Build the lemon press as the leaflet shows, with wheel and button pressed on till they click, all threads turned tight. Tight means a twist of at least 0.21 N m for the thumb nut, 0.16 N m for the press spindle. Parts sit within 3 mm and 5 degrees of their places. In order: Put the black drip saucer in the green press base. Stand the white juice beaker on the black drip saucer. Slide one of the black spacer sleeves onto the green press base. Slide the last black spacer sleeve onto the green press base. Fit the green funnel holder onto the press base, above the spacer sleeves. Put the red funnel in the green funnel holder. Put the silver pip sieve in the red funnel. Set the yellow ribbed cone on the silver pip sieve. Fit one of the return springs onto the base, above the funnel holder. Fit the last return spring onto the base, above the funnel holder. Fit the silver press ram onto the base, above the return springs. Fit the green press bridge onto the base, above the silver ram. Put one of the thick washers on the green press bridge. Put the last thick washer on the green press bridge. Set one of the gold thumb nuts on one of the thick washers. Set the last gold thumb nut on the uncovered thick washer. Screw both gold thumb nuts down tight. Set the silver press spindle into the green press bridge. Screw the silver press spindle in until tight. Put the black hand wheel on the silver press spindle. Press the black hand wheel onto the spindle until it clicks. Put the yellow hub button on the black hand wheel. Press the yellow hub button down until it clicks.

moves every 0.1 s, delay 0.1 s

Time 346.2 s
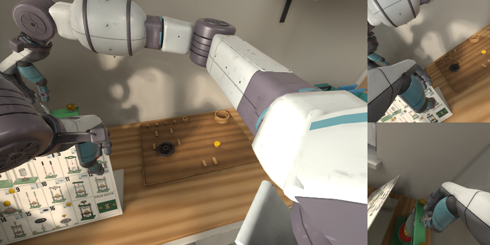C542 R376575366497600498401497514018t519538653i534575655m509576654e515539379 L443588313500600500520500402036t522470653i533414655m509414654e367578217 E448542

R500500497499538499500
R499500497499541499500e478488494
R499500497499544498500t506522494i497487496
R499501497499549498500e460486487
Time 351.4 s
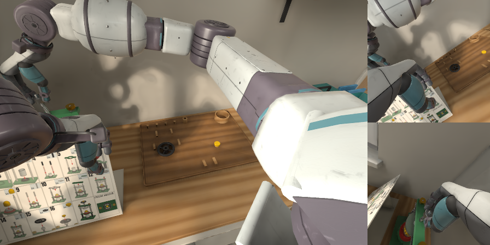C542 R376575366497600498401497512017t519539653i533578654m508575654e515539379 L444588313500600500520500402036t522470653i533414655m509414654e367577217 E448542

R500500495499538499500e488486496
R499500496498541499500e479487494
R498501496498544499500t507522493i498487496m500488495e472488492
R498501496499548498500e461489488
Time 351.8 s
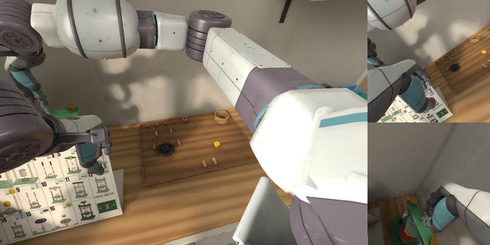C542 R376576366496600497424499566017t519539653i533578654m508575654e512534378 L443588313500600500520500402036t522470653i533414655m509414654e367577217 E448542

R497500496499553497500e451491483
R497501496499555497500e444493478
R497501496499555497500e445484474
R496501496499555497500e447465468
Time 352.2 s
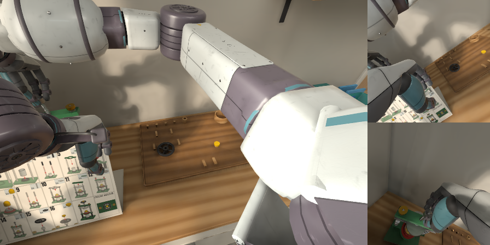C542 R376576366496600497492502600017t521538653i534578654m509574654e494530372 L443588313500600500520500402036t522470653i533414655m509414654e367578217 E448542

R496502497499555497500t504519495i498489497m499491497e450456463
R496502498499555497500t502508498i499495499m500496499e451458459
R496502499499552498500t499500500i500501500m501500500e456463457 Le499499498
R497501499500519499500t500499500m500501500e479461471
